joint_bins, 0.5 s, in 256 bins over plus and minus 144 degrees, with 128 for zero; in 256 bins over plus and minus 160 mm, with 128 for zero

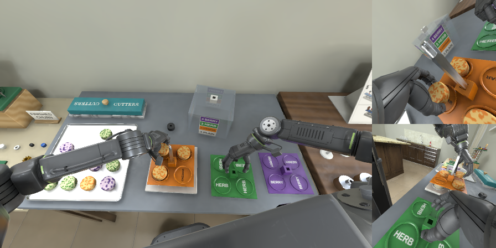R joints 31 73 -67 105 117 -56 -57, 301 -255 58, -45 14 -88, 30 95 0, 53, tips 12 6 104, 20 72 106, 6 72 105, -9 34 55, -18 34 49. L joints 57 33 -89 113 30 -58 50, 440 -1 87, 0 -1 -100, -77 64 -1, 44, tips 12 -11 104, 20 -68 105, 5 -67 105, -8 -35 51, -18 -34 46. Torso joints 833. Base. Camera 125 -19 654, 58 -14 -80, -24 -97 0

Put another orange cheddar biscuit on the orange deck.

128 128 128 128 128 128 128 167 128 128 128 128 128 128 128 128 128 128 128 128 128 128 128 126 128 127 126 126 130 128 91 128 128 128 128 128 128 128 128 128 128 128 128 128 128 128 128 128 128 128
